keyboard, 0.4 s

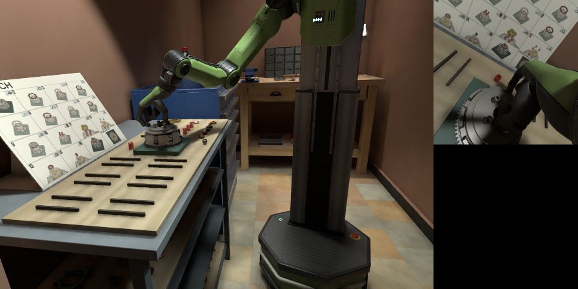R -218 218 879, 6 100 -8, -97 8 23, 15, tips 18 25 108, 19 65 107, 6 45 62, -11 44 56. Base. Camera 1121, -1 31 95, 100 5 0

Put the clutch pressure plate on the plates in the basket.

> f6 x15
